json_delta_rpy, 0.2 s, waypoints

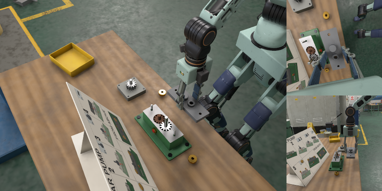R 514 124 113, 1 0 -100, -99 -12 -1, 57. Camera 926 619 840, -29 -60 -75, -89 45 -1

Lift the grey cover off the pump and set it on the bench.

{"arm": {"position": {"x": -2.2, "y": -0.3, "z": -44.0}, "rotation": {"roll": -0.1, "pitch": 0.4, "yaw": 0.0}, "grip": 0.35}}
